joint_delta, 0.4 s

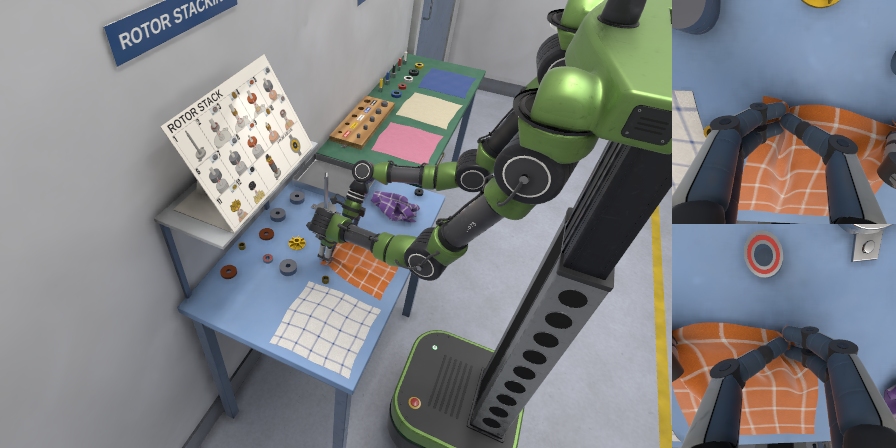R joints -9 14 68 40 -75 89, 557 -75 27, 7 0 -100, 0 -100 0, 0, tips 0 -5 141, 12 7 144, -12 7 144. L joints -11 17 63 40 -72 90, 569 59 25, 7 1 -100, 0 -100 -1, 0, tips 0 5 141, 12 -6 143, -12 -6 143. Torso joints 748. Base. Camera 136 958 1153, 30 -65 -70, -90 -43 2

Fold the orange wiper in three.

R486401657490540486500t500515492i500486494m500487494 L500392671495529475500t500485492i500512495m500513494 B500500500
